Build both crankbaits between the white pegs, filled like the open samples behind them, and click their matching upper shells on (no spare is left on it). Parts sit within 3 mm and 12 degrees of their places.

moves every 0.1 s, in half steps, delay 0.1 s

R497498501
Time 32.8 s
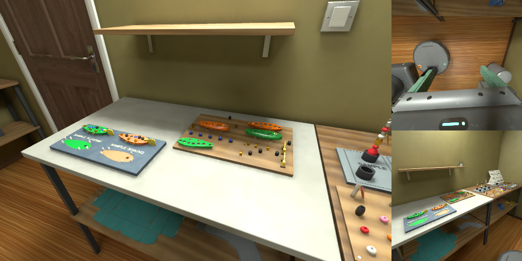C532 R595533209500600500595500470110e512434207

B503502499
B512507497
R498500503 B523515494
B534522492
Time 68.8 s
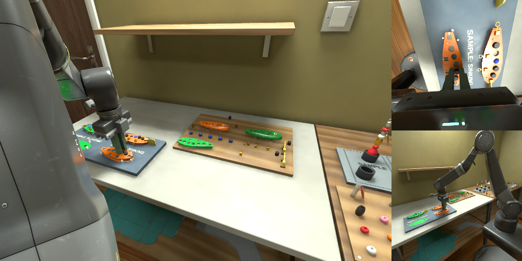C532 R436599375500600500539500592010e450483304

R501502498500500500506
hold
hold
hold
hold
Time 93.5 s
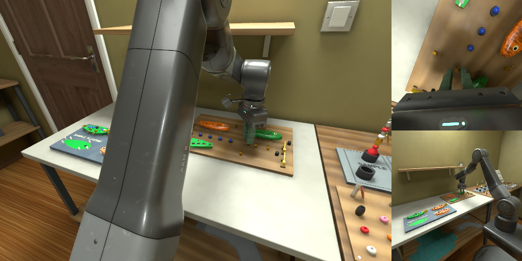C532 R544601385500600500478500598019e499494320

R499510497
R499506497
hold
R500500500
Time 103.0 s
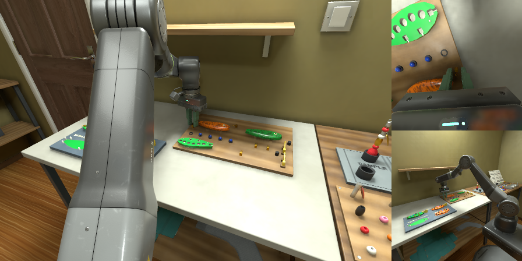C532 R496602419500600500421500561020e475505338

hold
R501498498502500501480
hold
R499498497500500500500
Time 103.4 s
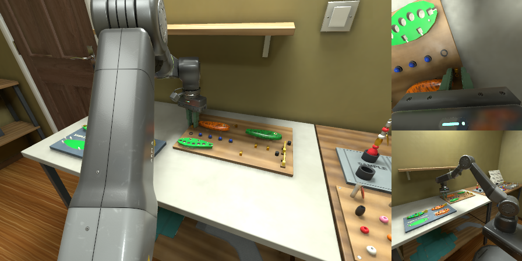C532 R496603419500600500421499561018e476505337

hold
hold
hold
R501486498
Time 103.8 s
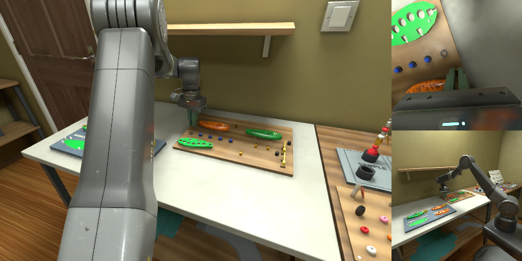C532 R495603419500600500421500561007e475505338

R498474496500502500500
R482466484500510500500
R461466471500524500500
R444472461500552500500
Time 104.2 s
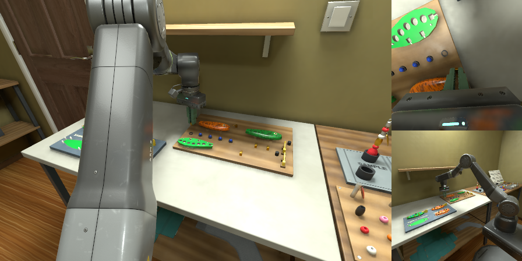C532 R493598417500600500424500565007e473500333

R437482454500576500500
R435488453500588500500
R433492452500592500500
R432494453500594500500
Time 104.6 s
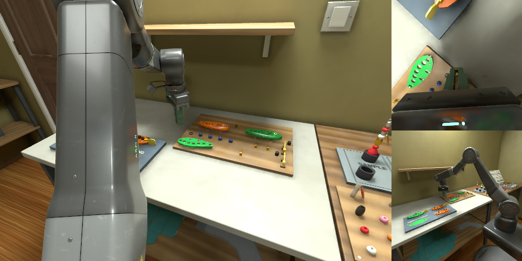C532 R479594408500600501472499596007e467493324

R435494453499594502500
R437494454499594502500
R435494453500594500500
R435492453500594500500
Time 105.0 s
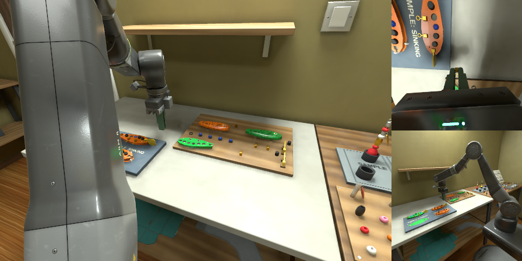C532 R464593398501600500542500591007e460488316

R435492453499594502500
R435494453499596502500
R435494453500596500500
R435494453500594500500
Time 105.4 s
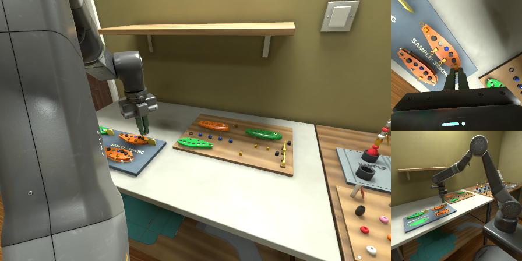C532 R449592388501600500592499540007e455484309

R435496453500592500500
R433500452500588500500
R432504451501576503500
R444510458501548503500
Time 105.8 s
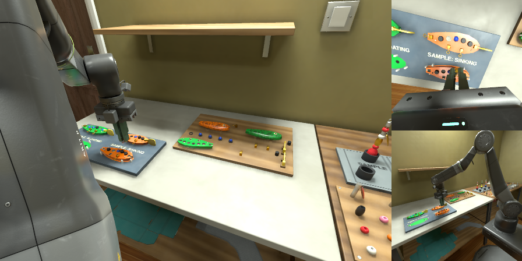C532 R434592378501600500597499474007e450482302

R460516470500522500500
R479516485
R493510493
hold
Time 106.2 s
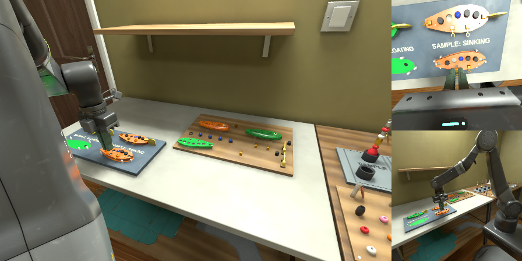C532 R427595372501600500591499459007e448482301

R501500498
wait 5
R503498499
hold
hold
hold
R501506498
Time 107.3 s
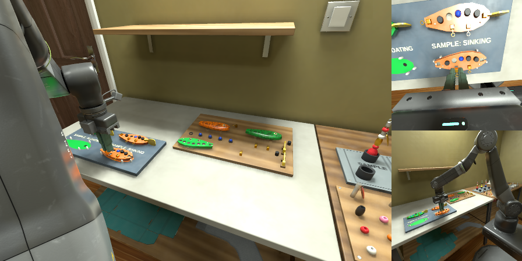C532 R427595372501600500591499460007e448482301

R501512498
R501510498
R501508498
R501508498
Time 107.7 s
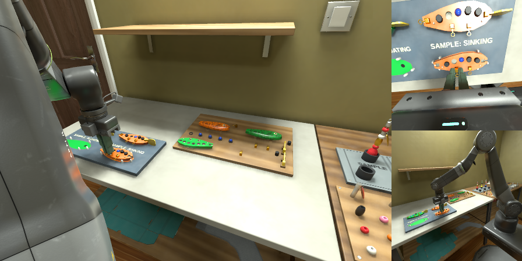C532 R427598372501600500591499460007e447483302

R501508498
hold
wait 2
R501500498
R501502498500500500510
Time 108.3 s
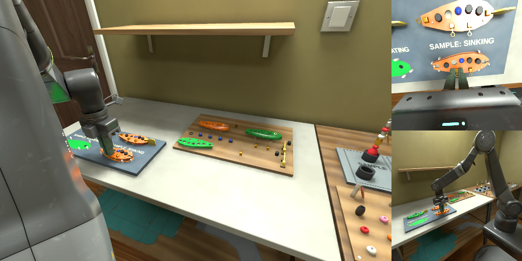C532 R427599372501600500591499460007e447483303

R501502498500500500507
hold
hold
hold
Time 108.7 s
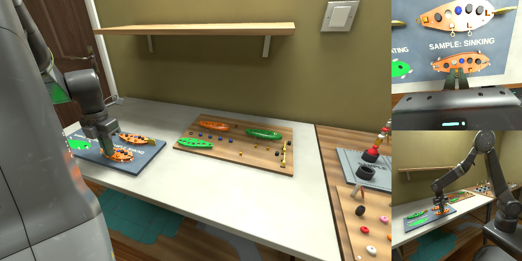C532 R427600372501600500591499460014e446483303

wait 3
R501492498
R506482499500500500506
R524474499
R550470498
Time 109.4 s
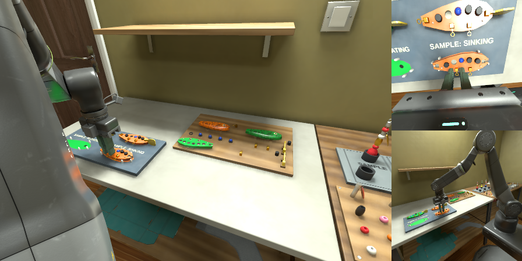C532 R428597372501600499591499460014e448482301

R585476499
R612488498
R623496499
R629498497500500500500
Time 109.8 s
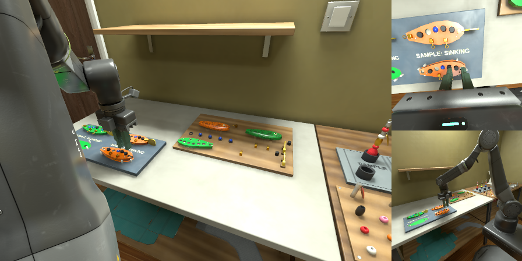C532 R448593372500600500591499460020e458479299

R631498497
R633500498
R632500499
R630500498
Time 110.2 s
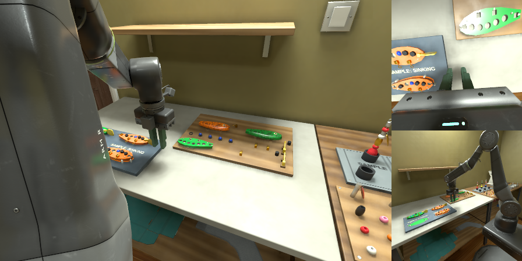C532 R476593372500600499591500460020e469478300

R630500498501498498500
R632502499
R632502499
R630502498
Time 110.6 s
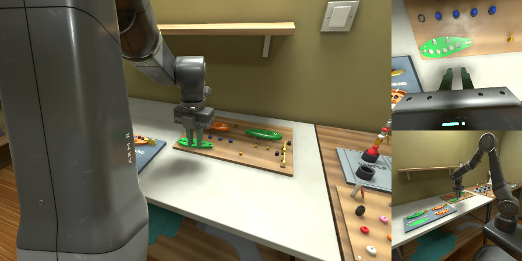C532 R505594372500600500592500460020e480480303

R623504499
R610508497
R581514498
R552518499
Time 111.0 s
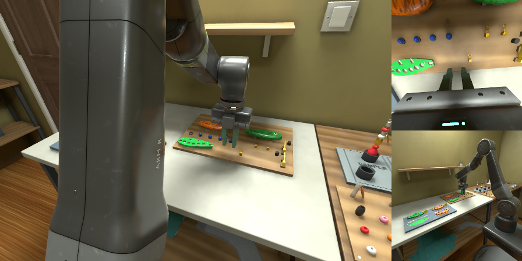C532 R530595372500600500592500460020e491484308

R526514500
R510510499
hold
hold
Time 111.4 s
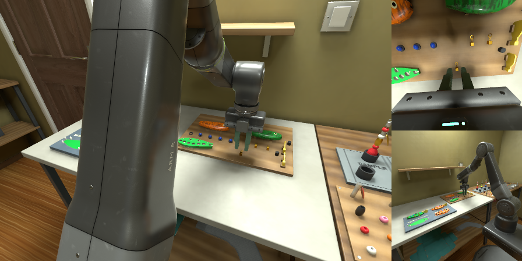C532 R536598372500600500592500460020e493486310

hold
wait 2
R496498500
hold
hold
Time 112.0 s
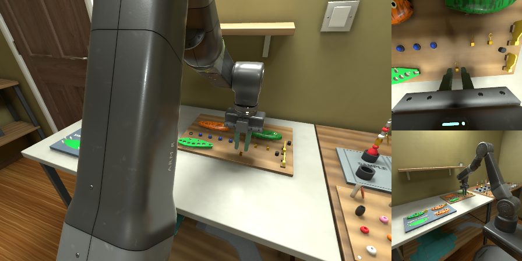C532 R535598372500600500592500460020e493486310

hold
R501506498
R502514497500502500500
R501516498
R499514497
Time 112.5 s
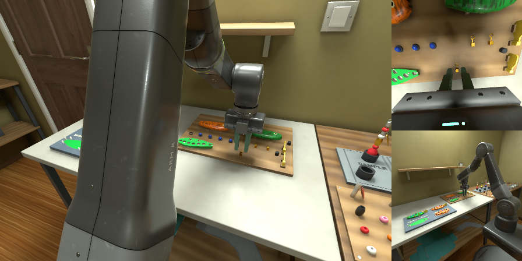C532 R536600372500600500591500460020e493486311

R499512497
R499506497
R498502499
hold
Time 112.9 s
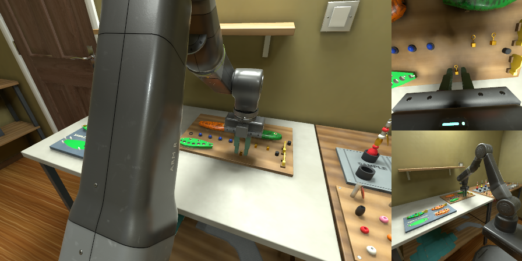C532 R536603372500600500591500460020e494487312

R498498499500500500480
hold
hold
hold
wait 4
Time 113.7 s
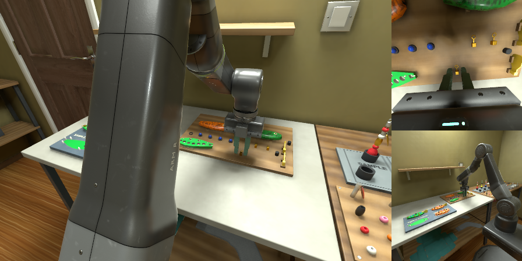C532 R535603372500600500591500460007e493487312

hold
hold
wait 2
R501488498
R497476498
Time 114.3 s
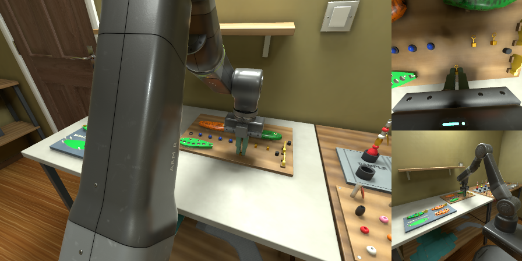C532 R536602372500600500591500460007e493487312

R477468500500498500500
R451468503500492500500
R420474504500480500500
R394482507500466500500
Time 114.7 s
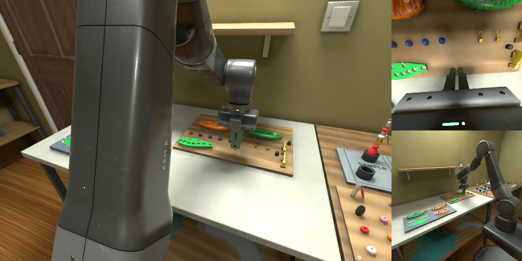C532 R525596373501600500594499467007e487483307

R382488509500454500500
R375492508499446502500
R373494508499442502500
R373494508502442501500
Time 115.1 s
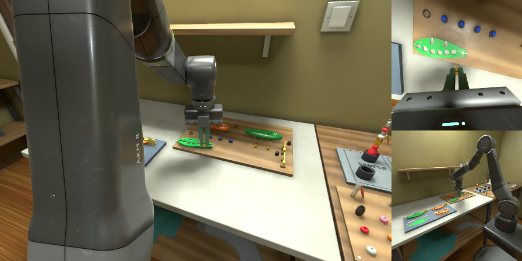C532 R498594375501600499600499505007e475480304

R374494509502444501500
R375494508499444502500
R374494509499442502500
R374494509501442503500
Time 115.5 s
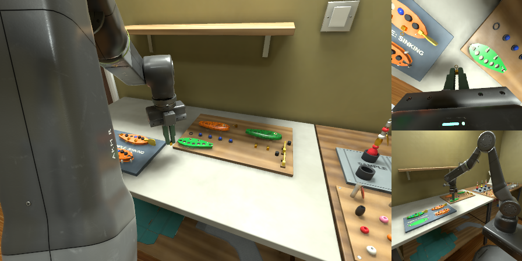C532 R470593377501600500588499547007e465480302

R374494509501444503500
R374496509500444500500
R374496509500444500500
R375496508501446503500
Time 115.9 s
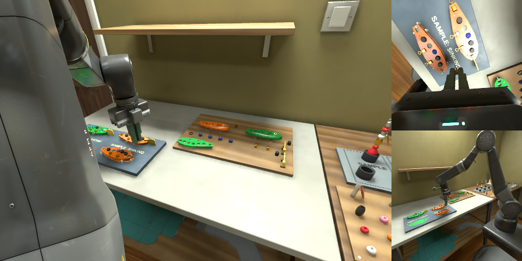C532 R442592379501600500560499580007e454481303

R385500507501458503500
R400504506499472502500
R424510505499486502500
R451514503502494501500
